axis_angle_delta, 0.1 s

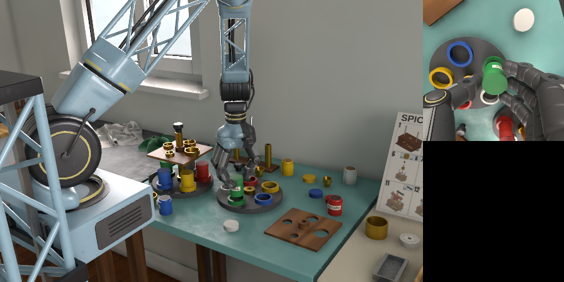R 632 0 104, -2 1 -100, -83 56 2, 38, tips 0 -30 176, 30 22 177, 0 32 179, -30 22 177. Camera -401 -733 713, 73 58 -36, 61 -79 -5

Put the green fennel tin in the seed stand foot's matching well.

position: 0.1 0.1 -0.4; rotation: 0.00 0.00 -1.00 1.9; gripper: 2.3; thumb: 0.0 0.6 -0.2; index: 0.0 0.0 0.0; middle: 0.0 -1.2 -0.3; ring: 0.0 0.1 0.0
